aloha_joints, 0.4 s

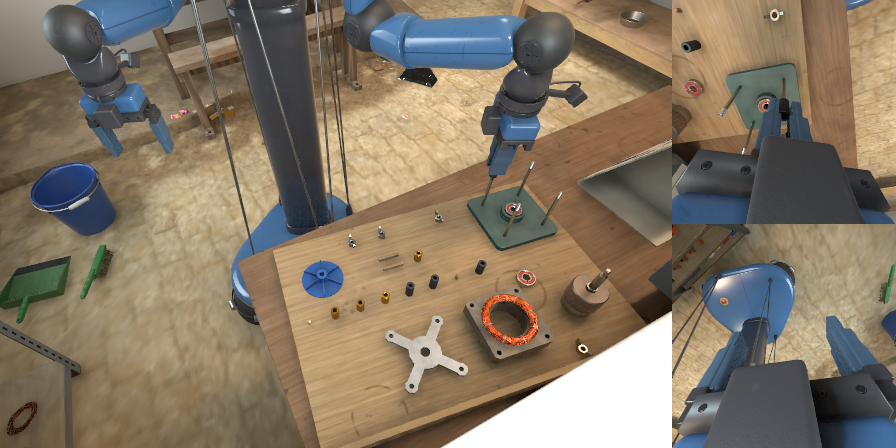R joints 12 -35 138 0 -103 -12, 215 -245 159, 0 0 -100, 0 -100 0, 94. L joints 43 -6 114 0 -108 -139, 307 430 138, 0 0 -100, -99 10 0, 12. Torso joints 801. Base. Camera 812 155 635, -62 -3 -79, 3 100 -6
[0.759, -0.103, 1.983, 0.001, -1.883, -2.430, 0.13, 0.216, -0.617, 2.411, 0.002, -1.794, -0.215, 1.00, 0.801, 0.000, 0.000, 0.000]

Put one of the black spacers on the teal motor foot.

[0.760, -0.124, 1.807, 0.002, -1.680, -2.431, 0.09, 0.215, -0.617, 2.411, 0.002, -1.794, -0.215, 1.00, 0.801, 0.000, 0.000, 0.000]
